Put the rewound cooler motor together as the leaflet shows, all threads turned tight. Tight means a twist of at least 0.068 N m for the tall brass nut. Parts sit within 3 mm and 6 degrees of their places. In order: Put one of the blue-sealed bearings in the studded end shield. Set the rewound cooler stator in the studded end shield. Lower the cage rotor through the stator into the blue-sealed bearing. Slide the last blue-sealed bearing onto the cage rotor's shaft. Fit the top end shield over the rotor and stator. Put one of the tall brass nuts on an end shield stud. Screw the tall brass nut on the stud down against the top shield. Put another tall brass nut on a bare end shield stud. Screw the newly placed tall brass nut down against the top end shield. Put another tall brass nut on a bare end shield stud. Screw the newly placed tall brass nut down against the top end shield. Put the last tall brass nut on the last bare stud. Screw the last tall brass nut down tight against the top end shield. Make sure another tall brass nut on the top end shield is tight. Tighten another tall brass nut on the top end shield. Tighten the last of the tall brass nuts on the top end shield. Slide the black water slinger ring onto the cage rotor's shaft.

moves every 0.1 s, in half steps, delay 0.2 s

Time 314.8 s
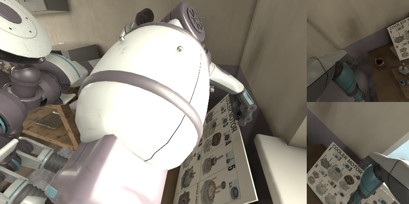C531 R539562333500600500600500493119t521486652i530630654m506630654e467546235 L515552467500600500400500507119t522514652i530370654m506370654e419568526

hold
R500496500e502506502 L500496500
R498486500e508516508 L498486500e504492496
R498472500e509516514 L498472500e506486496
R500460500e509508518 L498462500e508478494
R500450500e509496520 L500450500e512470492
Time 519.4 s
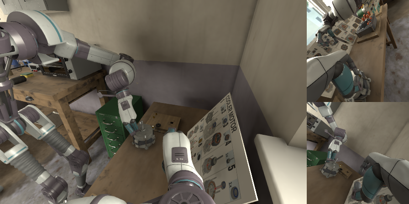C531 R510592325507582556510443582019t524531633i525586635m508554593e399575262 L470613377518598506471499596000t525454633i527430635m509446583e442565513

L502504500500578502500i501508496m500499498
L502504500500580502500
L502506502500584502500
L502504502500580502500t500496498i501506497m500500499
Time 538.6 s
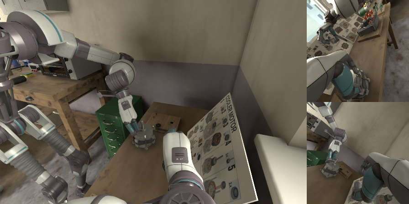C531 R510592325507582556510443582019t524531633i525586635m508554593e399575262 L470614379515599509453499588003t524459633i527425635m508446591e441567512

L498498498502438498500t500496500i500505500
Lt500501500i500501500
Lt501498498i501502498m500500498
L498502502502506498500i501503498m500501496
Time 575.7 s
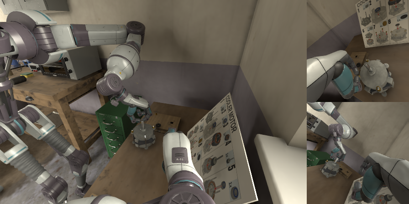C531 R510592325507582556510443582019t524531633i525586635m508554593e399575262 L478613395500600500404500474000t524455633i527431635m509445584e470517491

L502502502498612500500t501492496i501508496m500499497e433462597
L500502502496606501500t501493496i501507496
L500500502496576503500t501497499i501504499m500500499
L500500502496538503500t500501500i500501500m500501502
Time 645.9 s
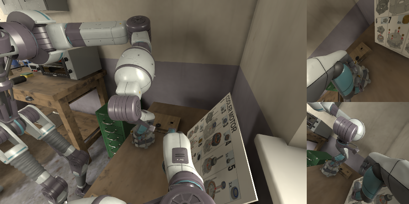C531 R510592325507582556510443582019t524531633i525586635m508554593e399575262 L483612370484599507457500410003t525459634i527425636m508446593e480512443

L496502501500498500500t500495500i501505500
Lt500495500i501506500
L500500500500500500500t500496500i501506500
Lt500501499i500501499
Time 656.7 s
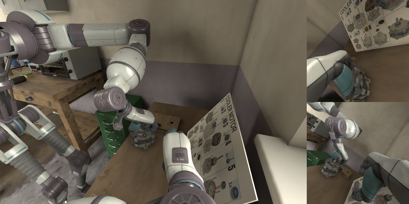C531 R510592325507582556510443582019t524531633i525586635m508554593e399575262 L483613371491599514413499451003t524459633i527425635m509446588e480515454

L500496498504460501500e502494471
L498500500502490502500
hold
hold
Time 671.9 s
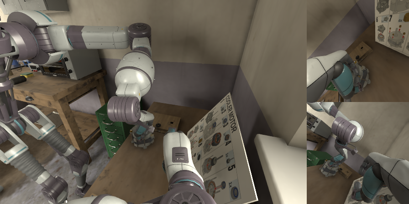C531 R510592325507582556510443582019t524531633i525586635m508554593e399575262 L482613370484598508457500410000t524457633i528432636m509446592e480519445

L500500502500592500500t500494498i500505498m500500496e499450522
L501500504500618498500t501493497m500500496e496438543
L501500504498626500500i501506497m500500496e491440566
L501500504498628500500t501492496m500500496e486440587
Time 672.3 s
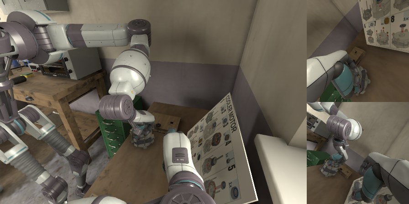C531 R510592325507582556510443582019t524531633i525586635m508554593e399575262 L483613370488598513427500432000t524456633i527431635m509446588e480513447

L501500504498626500500e481446602
L501500504498624500500t501491496i501507497m500500497e474450609
L501500504498620500500
L501500506496598501500t501495498i501504499
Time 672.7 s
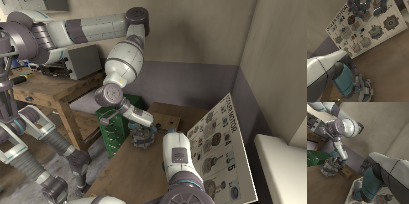C531 R510592325507582556510443582019t524531633i525586635m508554593e399576262 L484613370501598518400500503000t524456634i527432635m509446583e478501462

L501502506496554503500t500500499i500501500m500500501
L501502504496512503500t500501500i500500499e491520536
L498504502498482502500t500503500i500500499e499554522
L498502502498452500500i500499499m500500501e507574503
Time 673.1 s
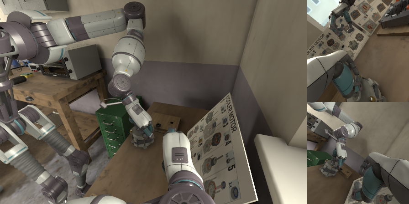C531 R510592325507582556510443582019t524531633i525586635m508554593e399575262 L485613370513598513428501570000t525455633i527431636m509446581e473495478

L498502502500416500500t500503501
L498502500500390500500t500504500i500496500e529558411
L495504497502378500500t499502500i499495500m500500503e530556390
L497500494502374498500m500500506e525542383
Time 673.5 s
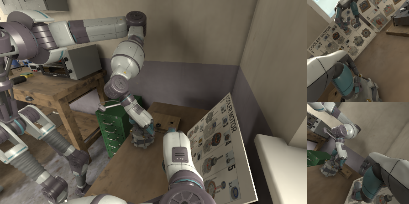C531 R510592325507582556510443582019t524531633i525586635m508554593e399575262 L484613371509599514416500554000t525457633i527430635m509446583e474507478

L497498496504374499500t500499500m500500507e518534390
L496500499504376499500t500496500i500503500m499500507e513508395
L498500498504376499500t500494500i500505500e508486404
L499498496504390499500e505468421
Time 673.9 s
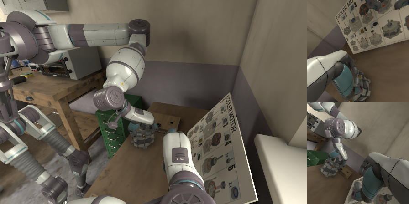C531 R510592325507582556510443582019t524531633i525586635m508554593e399575262 L483613371495599515404499473004t524460633i527425635m509446587e479516457

L499498496504432501500t500501500i500505500e503474449
Li500505500
L500500502502494500500i501505500
Lt500498499i500501499
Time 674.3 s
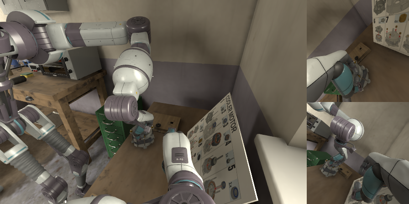C531 R510592325507582556510443582019t524531633i525586635m508554593e399575262 L482613370485599507454500411000t523456634i527430635m508446593e480512443

L500500498500500500500t501495498i501502498m500500497
L500502498500506500500t501492496i501504496m501501496
L500500500500518500500t501492496i501506496m501500496
L502500500500540500500t501492497m500500496
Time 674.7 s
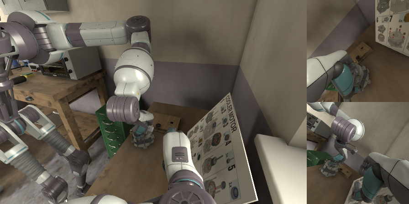C531 R510592325507582556510443582019t524531633i525586635m508554593e399575262 L482613370485599508457500410000t524457633i527431635m508446592e481512442

L502500502500576500500i501507497m500500496e498462514
L502500502500608500500t501493497m500500496
L503500504500624500500t501492497m500500496e492442554
L503500504498626500500m500500496e488438572
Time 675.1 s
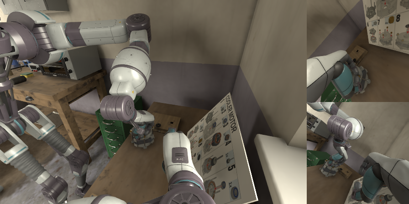C531 R510592325507582556510443582019t524531633i525586635m508554593e399575262 L482613370487599511440500420000t524456633i527431635m509446587e480508444

L503500504498626500500m500500496
L501502504498626502500t500492496m500499497e477456608
L503500504498624502500e471452607
Re500498502 L501502504496612501500t500495497i501505497
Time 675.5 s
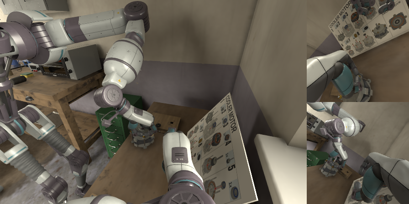C531 R509592325507582556510443582019t524531633i525586635m508554593e399576262 L484613371501598518400501505000t525456634i527432635m509446581e478497456

L498502502496570501500t500498499i500501499m500500501e480486570
Re500496502 Lt500501501i500501500m500501501e491516546
L496506501498488502500t500502501i500499500e501556534
L500500500498462502500t500503501e505570519
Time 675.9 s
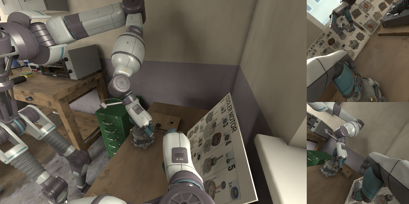C531 R510592325507582556510443582019t524531633i525586635m508554593e399575262 L485613371513598513427501568000t524455633i527431635m509445580e473488473

L498502502500426502500t500503500i500499500
L498502502500396500500t500504500i499496500m500500501e527556423
L498502498502380498500i499495500m500500506e531550394
L497500496502374498500t500501500m500500508e525552391
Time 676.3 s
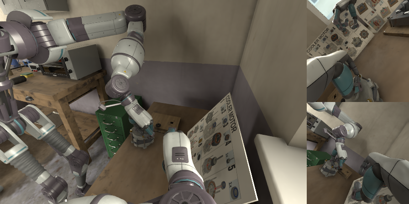C531 R510592325507582556510443582019t524531633i525586635m508554593e399575263 L484613371508599514414500551000t524457634i527430635m509446581e475500475

L497500496504372499500m500500508e519542392
L497498496504372499500m500499506e512542405
L497502496504374499500e508526416
L498500498504382499500e504502431
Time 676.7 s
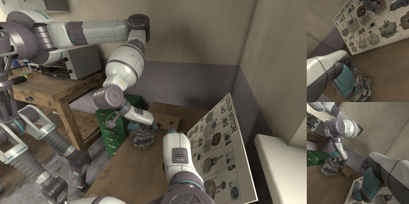C531 R510592325507582556510443582019t524531633i525586635m508554593e399575262 L483613371494599515405499468003t524460634i526425635m509446588e479510456

L499496496504422499500m500500501
L500498498
L500500500502494502500
hold
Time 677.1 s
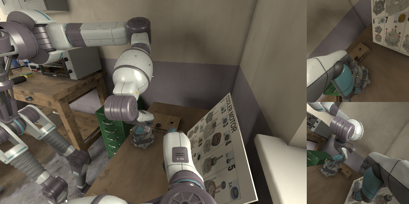C531 R510592325507582556510443582019t524531633i525586635m508554593e399575263 L482613370485599507454500411004t524459634i526425636m509446592e480513444

hold
L498500498500508500500t500498500i500502500e501490494
L494500499500514500500t500495500i501505500
L494500501500512500500t500495500i501505500
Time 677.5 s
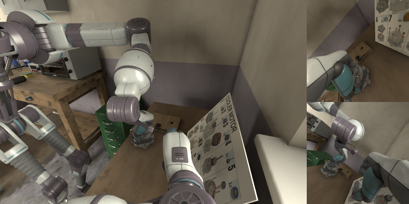C531 R510592325507582556510443582019t524531633i525586635m508554593e399575263 L482613370484598508456500410004t524459634i526425636m509446592e480514443

Lt500496500i501505500
Lt500496500i500500499
Lt500501499i500501499
Lt500498498i500504498m500500499
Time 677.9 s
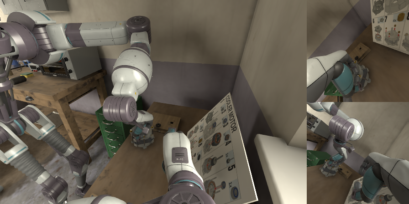C531 R510592325507582556510443582019t524531633i525586635m508554593e399576262 L481613370485598509450500413000t524454634i527430636m509446592e481512443

Lm500500498
Lm500500497
L500500498t501496498m500500497
Lt501495498i501504498
Li501505498m500500498
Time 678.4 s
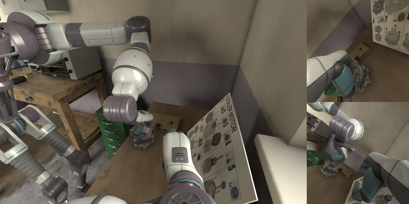C531 R510592325507582556510443582019t524531633i525586635m508554593e399576262 L481613370485598509450500413000t524455633i527431635m509446589e481512443

Lt501494497m500500498
Li501506497
Lt501493497i501507497
Lm500500499
Lt501492496i502508496m500500498
hold
hold
Lt501491495i501510495m500500499
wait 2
Lt501489494i502511494m500500499
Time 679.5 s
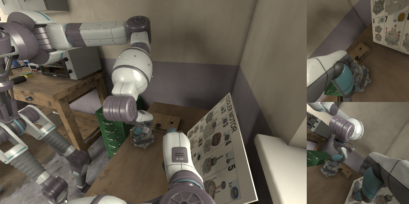C531 R510592325507582556510443582019t524531633i525586635m508554593e399576262 L481613370485598509450500413000t524454633i528430635m509446585e481512443

hold
Lt502488493i503512493m500499498
hold
hold
Lt501487493i501514492m500500499
